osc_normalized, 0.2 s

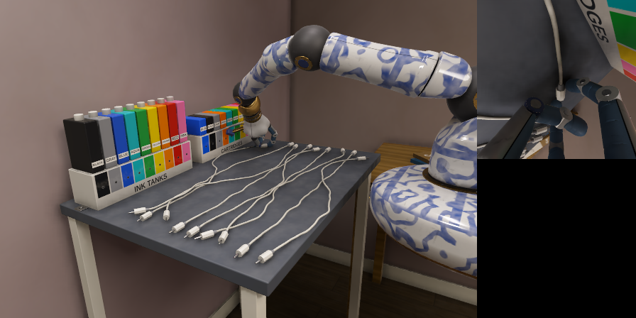R 680 -208 9, 11 -57 -82, 17 -80 58, 34, tips 0 29 102, 20 12 146, -20 11 147. Base. Camera 36 803 352, 57 -76 -31, -81 -59 -4

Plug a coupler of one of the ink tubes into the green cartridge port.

[0.000, 0.000, 0.000, 0.000, 0.000, 0.000, 0.70, 0.000, 0.000, 0.000, -0.044, -0.026, 0.007, 0.059, -0.027, -0.005, 0.000, 0.000, 0.000]
